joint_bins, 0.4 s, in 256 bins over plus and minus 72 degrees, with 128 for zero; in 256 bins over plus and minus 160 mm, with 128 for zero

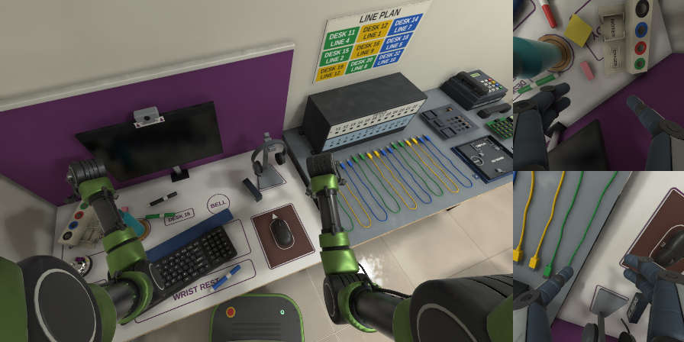R joints -4 5 98 -26 -72 -139, 552 -235 885, 0 -1 -100, -81 59 -1, 72, tips 0 -45 145, 12 44 147, -12 44 147. L joints 33 11 96 -28 -66 -142, 495 563 927, 7 15 -99, 36 92 16, 82, tips 0 50 145, 12 -49 146, -12 -48 147. Torso joints 697. Base. Head 0 57. Camera 104 1 1689, 54 0 -84, 0 -100 0

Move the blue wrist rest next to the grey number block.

128 128 128 128 128 128 148 128 128 128 128 128 128 128 128 128 108 117 146 136 118 118 166 128 128 128 128 128 128 128 128 128 128 128 128 128 128 128
